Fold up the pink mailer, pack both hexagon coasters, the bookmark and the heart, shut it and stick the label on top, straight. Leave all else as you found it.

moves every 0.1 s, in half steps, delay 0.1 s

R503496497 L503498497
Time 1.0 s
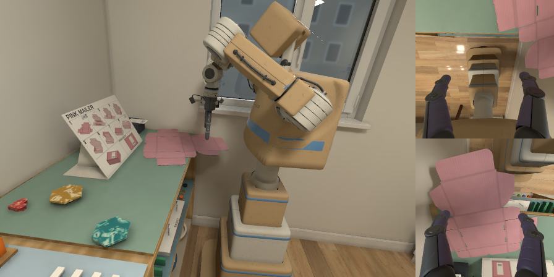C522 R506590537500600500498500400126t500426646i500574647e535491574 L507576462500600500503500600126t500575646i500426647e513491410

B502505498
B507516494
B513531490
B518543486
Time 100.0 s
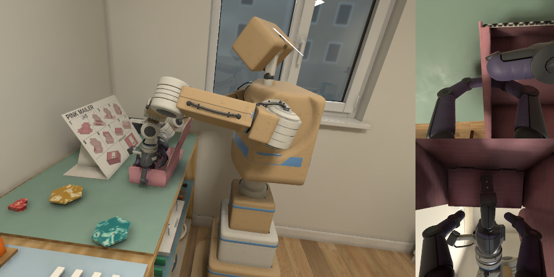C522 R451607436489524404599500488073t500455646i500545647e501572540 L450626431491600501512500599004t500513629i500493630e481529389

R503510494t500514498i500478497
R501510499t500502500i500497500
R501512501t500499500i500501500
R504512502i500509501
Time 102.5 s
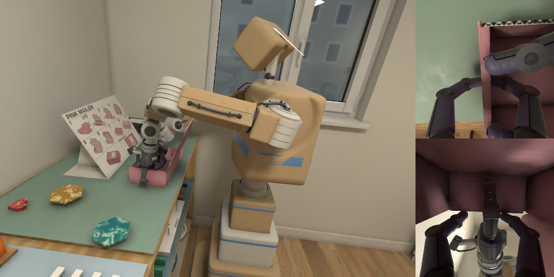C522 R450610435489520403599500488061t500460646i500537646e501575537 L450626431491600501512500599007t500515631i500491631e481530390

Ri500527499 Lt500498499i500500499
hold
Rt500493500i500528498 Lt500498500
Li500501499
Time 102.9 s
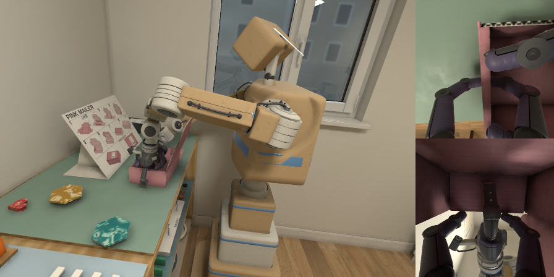C522 R449610435489520403599500489064t500457645i500538647e501575537 L450626431491600501512500599008t500515630i500490630e481530389

Ri500528498
Rt500495501i500528498
Ri500529498
hold
Ri500529497
Rt500495500i500529497 L502498496
Ri500530497 L502498493
Li500501500
Lt500499499
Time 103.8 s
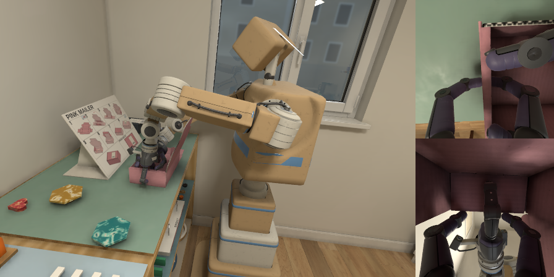C522 R449610436488520403599500488065t500458646i500540647e501575537 L450626431491600501512500599008t500515631i500490630e481530389

Ri500529497
Rt500495500
R514520501 Lt500509500i500487500
R514494501 Lt500519500i500479501
R512470513517498498500t500497500i500516498 L503498500t500519500
R508450544527500497500t500513499i500474500 L504498504497500500500t500509500
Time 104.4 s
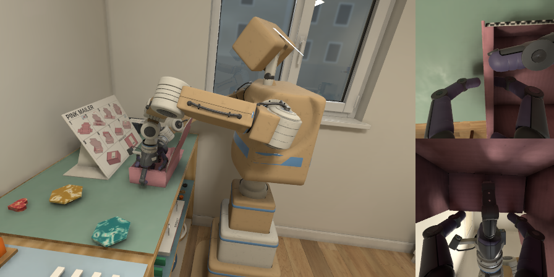C522 R450610435489523403599500488088t500454646i500559646e501574538 L450626430491600501512500599026t500524631i500481630e481530389

R511446574537500496500t500526496i500447495 L505498509496500501500t500500501
R513456597548500494500t500536490i500436483 L505500509496500501500
R513466607554498494500t500492501i500503500 L505500509496500501500t500497499
R512474608556498493500i500524505 L504500507496498501500
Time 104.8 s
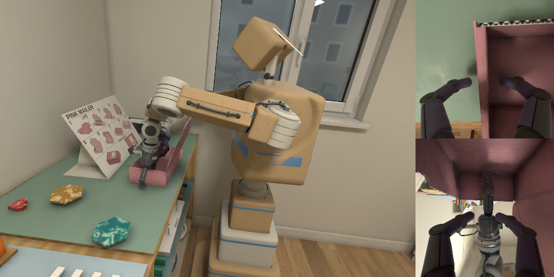C522 R452601449489545412599500488022t500479642i500517641e500559550 L450626432491600498512503599045t500532632i500470631e481530392

R513482610557498491500i500531508 L504500507496498501500
R516496607556498490500 L503500506496500501500
R518506608554500491500e500422494 L503504506
R519518604553500493500e499436487 L504508504497500500500
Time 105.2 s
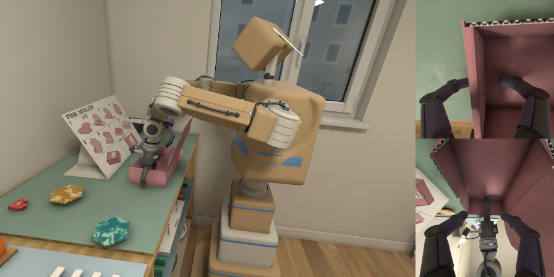C522 R454599472492575434599500488063t500459646i500539646e500540555 L450627433491599495511506599044t500530630i500470631e482530396

R521526606553500493500e498446483 L504512502
R521532603553498493500 L503514500
R517524582543498493500 L501514499
R511512544 L503514497
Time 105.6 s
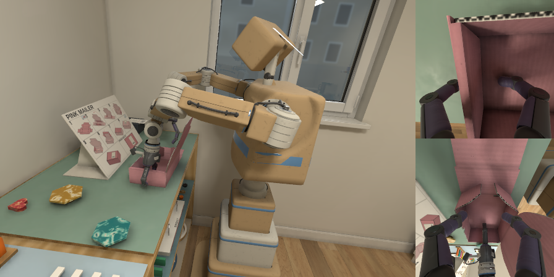C522 R457604491495592460599500488065t500459646i500540646e501529554 L450629434491599494511507599044t500530630i500470631e482532398

R505502514510500499500 L502516496t500502502
L502514493499500501500
hold
L502512493t500504505
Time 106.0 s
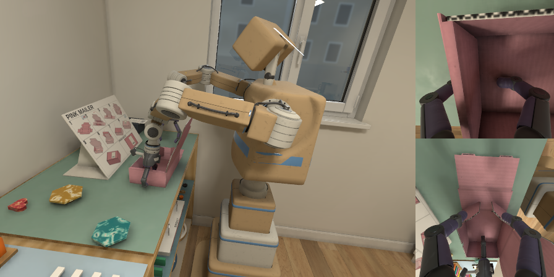C522 R458607501497597474599500489065t500459646i500540646e500527553 L450630435491599495511506599041t500528626i500470631e482533398

Lt500504506
Lt500505507
hold
Rt500496501i500505501 Lt500506507
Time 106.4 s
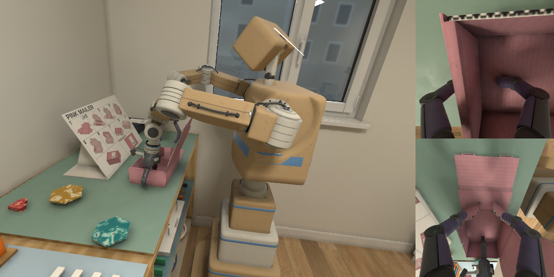C522 R458607500497597475599500489065t500459646i500540646e500527553 L450630435490599496511505599042t500528627i500470631e482533398

Rt500485503i500515503 Lt500506507
Rt500477502i500526501 Lt500507508
Rt500475500i500527499
Rt500484498i500519497 Lt500508508
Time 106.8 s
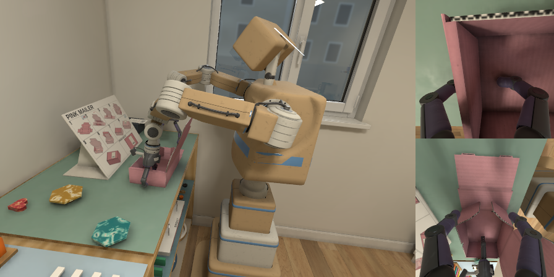C522 R458607500497597475599500489103t500440649i500560649e500527553 L450630435490599496511505599042t500528629i500470631e482533397

Rt500488497i500510498
Rt500494498 Lt500509507
Rt500498499
R500500497t500505500i500495500 Lt500510507
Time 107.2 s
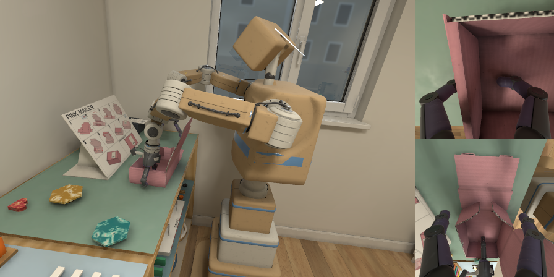C522 R458607500497597475599500489126t500424646i500574647e500527553 L450629435491599496511505599042t500529629i500470631e482533397

R502518496t500513500i500488500
R502538493t500512500i500488500 Lt500510507
R502550493t500510500i500489500 Lt500511507
R500550494t500507500i500489500
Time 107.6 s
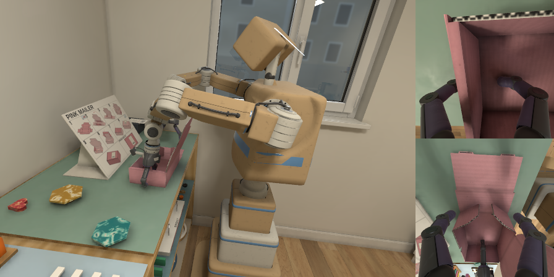C522 R458611500497597475599500489111t500436646i500563647e499530552 L450629435490599496511505599042t500529630i500470631e481533397

R502546493t500505500i500489500
R501544489t500505500i500489500 Lt500511507
R501530483t500506499i500489498
R499514482t500507500i500489494 Lt500512507
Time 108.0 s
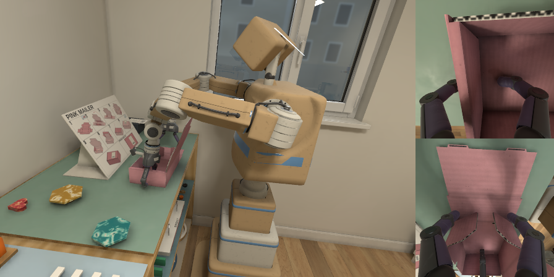C522 R458622498497597475599500489088t500445646i500549647e498536551 L450629435491599496511505599043t500529630i500470631e481533397

R498504480t500508500i500488489
R498502480t500508499i500488486
R498502480t500508495i500494491 Lt500512507
R498500480t500508492i500497494
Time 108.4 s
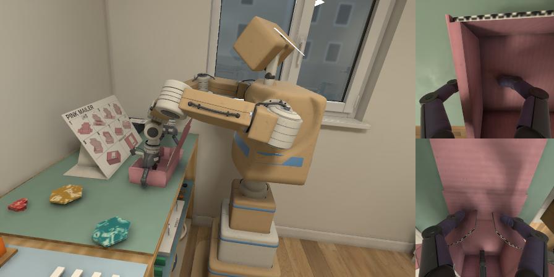C522 R458624494497597475599500489062t500455646i500533634e496538548 L450629435491599496511505599043t500530630i500470631e481533397

R498500474t500509490i500498498
R497500467t500513490i500497499
R498502462t500517496i500484494 Lt500513508
R496500460t500520495i500473486
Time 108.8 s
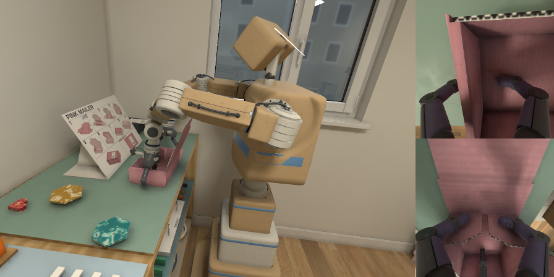C522 R457624490497597475599500489048t500466635i500531631e495538544 L450629435491599496511505599043t500530630i500470631e481533397

R496500457t500516493i500474485
R495500456t500507491i500488495 Lt500513507
R495500456t500498495i500505506
R494500454t500492501i500515511
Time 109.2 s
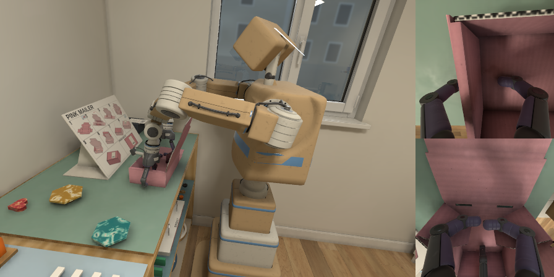C522 R456625481497597474599500489003t500486626i500505619e493539537 L450629435490599496511505599043t500530630i500470631e481532397

R495500456t500490503i500516508
R498500462t500491503i500512504 Lt500513507
R504500507t500493502i500510502 Lt500513507
R509498560t500495501
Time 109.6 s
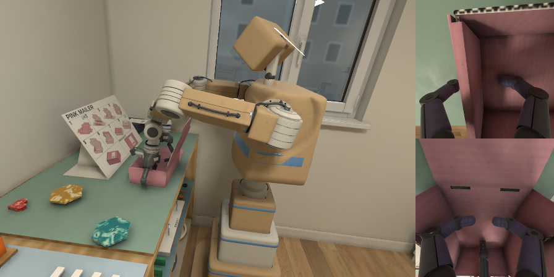C522 R455625473497597474599500489029t500475628i500521629e492540529 L450629434491599496511505599044t500531630i500470631e481532397

R514498595500498500500
R514496601500494500500i500503501e522488580
R514492590503480506500t500499501i500503501e522478569
R513484577507466510500t500498501i500504501e523472552
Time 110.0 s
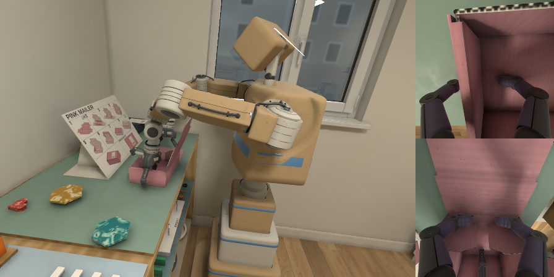C522 R457625491497597475600501492038t500471629i500527630e495539543 L450629434490599496511505599044t500531630i500470631e481533397

R509482560508460512500e517476539
R506490533505474506500
hold
R501498499
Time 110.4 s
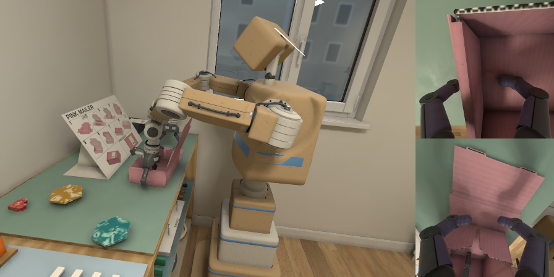C522 R459623501496597477599508513043t500470630i500530630e498535552 L450629434490599496511505599044t500531630i500470631e481532397

R501498499500500500500 L501498499500500500500
hold
hold
Lt500507504
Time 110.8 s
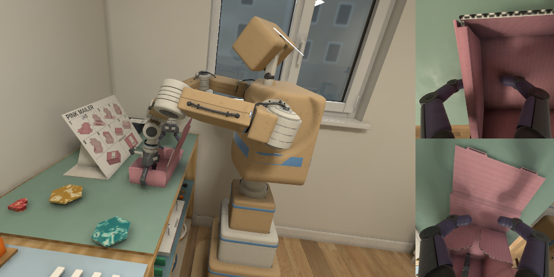C522 R458623501496597477599507513044t500470630i500530630e498535552 L450628434491600498512503599048t500535633i500470631e481532395

Lt500506503
Lt500505503
R504494513503490503500 L506512500496500501500t500505502
R507488531505472509500 L506522500491498502500t500504502
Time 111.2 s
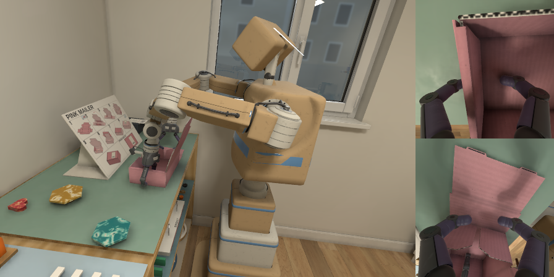C522 R458623501496597477599508514044t500470630i500530631e499535552 L450628434491600497511504599047t500534633i500470631e481532396

R508486544506456513500 L507524499490498501500t500504502
R508486547506444516500
R507492540509440516500
R506498530509438516500 Lt500505505
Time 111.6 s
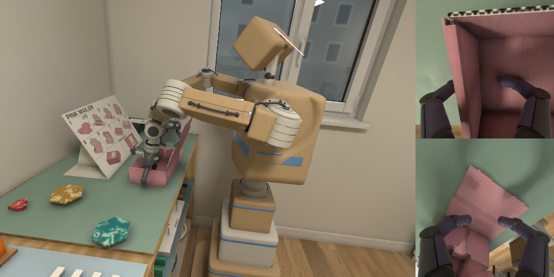C522 R460621510493598479588516545044t500470630i500530631e502531557 L450629435490599495510506599045t500531629i500470631e482533398

R505502523511436515500
R503504519509436513500
R505506514509436513500 Lt500505506
R505508514509436513500
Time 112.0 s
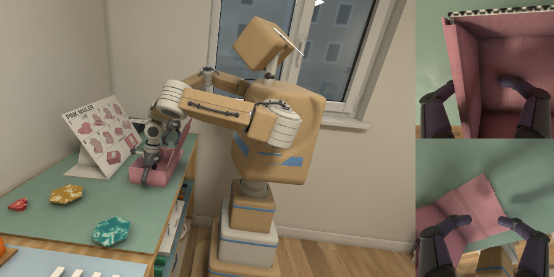C522 R460622515492598482557519580044t500470630i500530631e504529559 L450629435490599495510506599045t500531629i500470631e482533398

R504508513509436513500
R504508513509436513500e501490499 Lt500505506
R502506509507452510500
hold
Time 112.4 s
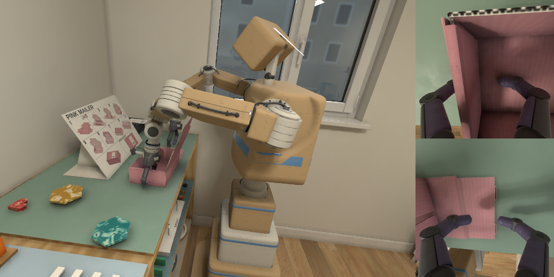C522 R461624519490598484516517597044t500470630i500530631e504528560 L450629435490599495510506599044t500531629i500470631e482533398

Lt500505506
R503496497500500500500
hold
R500504497 Lt500505507
R499514496500502500500
R500522494
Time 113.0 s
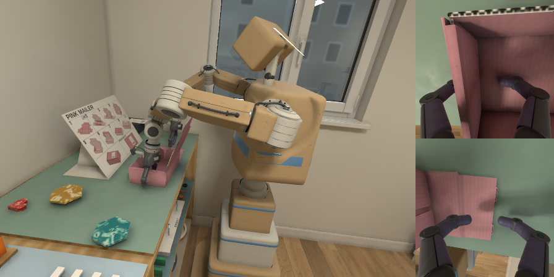C522 R461625519490598484510517598044t500470630i500530631e504527560 L450629435490599495510506599044t500531630i500470631e482533398

R500524494
R499518487
R497506476
R498502472
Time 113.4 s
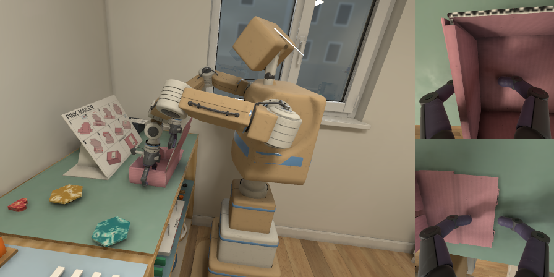C522 R460629518490598484511517598044t500470630i500530630e503530559 L450629436490599495511506599043t500530630i500470631e482533398

R498502477
R499500482 Lt500506506
R499502482i500495502
R499500484
